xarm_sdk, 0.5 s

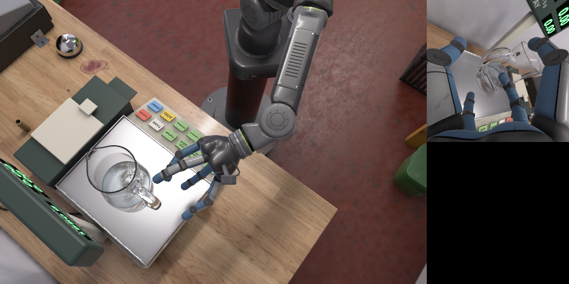R 595 -315 268, 32 -91 -27, -94 -34 1, 72, tips 0 -76 146, 74 0 147, 0 12 147, -90 0 145. Camera 785 -258 1013, -34 5 -94, 11 99 1
arm.set_servo_cartesian([594.6, -314.6, 267.5, 177.0, -74.4, -67.5])
arm.set_gripper_position(409)
arm.move_thumb(0.0, -76.3, 146.5)
arm.move_index(74.3, 0.0, 146.7)
arm.move_middle(0.3, 12.0, 146.6)
arm.move_ring(-90.1, -0.1, 144.8)

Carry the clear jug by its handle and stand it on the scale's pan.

arm.set_servo_cartesian([572.3, -258.9, 300.2, 178.7, -54.4, -68.8])
arm.move_thumb(0.0, -76.5, 146.4)
arm.move_index(74.6, 0.0, 146.3)
arm.move_middle(0.2, 11.8, 146.3)
arm.move_ring(-89.2, -0.9, 144.6)
